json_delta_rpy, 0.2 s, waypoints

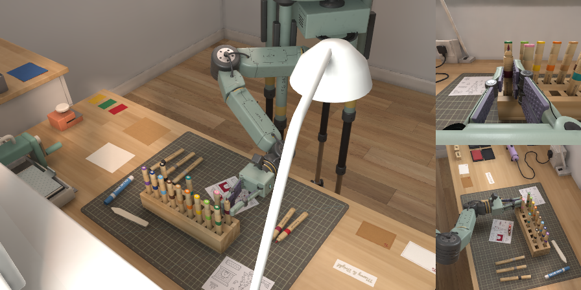R 698 -407 106, 72 -69 -1, -69 -72 0, 15. Camera 1405 -459 871, -78 4 -62, 10 99 -7

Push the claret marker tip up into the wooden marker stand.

{"arm": {"position": {"x": 0.1, "y": 0.0, "z": -9.9}, "grip": 0.00}}
